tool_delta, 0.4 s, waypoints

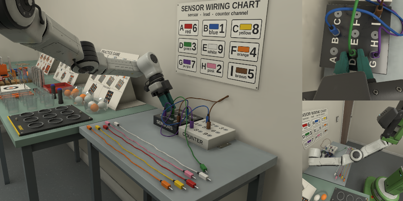R 83 352 1087, 43 84 -34, -63 0 -78, 20. Base. Camera 418, 0 28 96, 100 0 0

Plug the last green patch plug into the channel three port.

R503500492500500500501 B500500500
